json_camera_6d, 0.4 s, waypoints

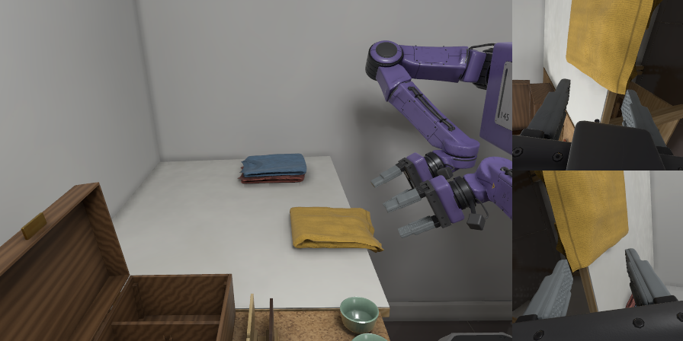R 320 59 970, -85 50 14, -52 -80 -29, 62. L 314 108 848, -84 43 32, 52 81 29, 62. Base. Camera 1289, -5 -93 -36
{"right": {"position": [0.320, 0.059, 0.970], "rotation": [0.034, 0.319, -0.947, -0.519, -0.804, -0.289], "gripper": 0.062}, "left": {"position": [0.314, 0.108, 0.848], "rotation": [0.132, -0.406, 0.904, 0.519, 0.806, 0.286], "gripper": 0.062}, "base": [0.000, 0.000, 0.000]}

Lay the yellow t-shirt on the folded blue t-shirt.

{"right": {"position": [0.340, 0.111, 0.989], "rotation": [0.044, 0.347, -0.937, -0.227, -0.910, -0.348], "gripper": 0.062}, "left": {"position": [0.333, 0.159, 0.868], "rotation": [0.144, -0.381, 0.913, 0.222, 0.912, 0.346], "gripper": 0.062}, "base": [0.000, 0.000, 0.000]}
